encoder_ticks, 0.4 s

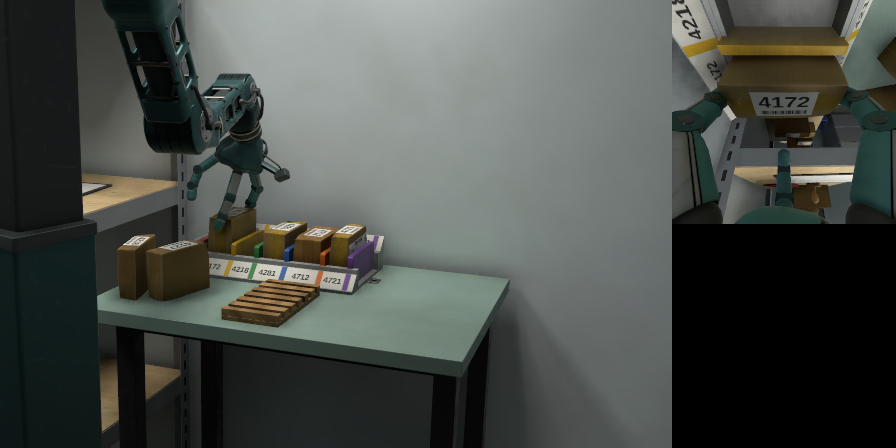R joints -23 26 79 -2 -71 -136, 522 253 112, -13 39 -91, -96 18 22, 119, tips 0 -74 153, 63 37 153, -49 28 156. Torso joints 785. Base. Camera -704 -906 455, 79 57 -22, 59 -81 2
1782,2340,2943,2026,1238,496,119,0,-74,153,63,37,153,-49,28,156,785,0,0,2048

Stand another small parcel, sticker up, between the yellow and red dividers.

1782,2336,2893,2024,1293,499,105,0,-64,155,48,30,155,-49,28,156,785,0,0,2048
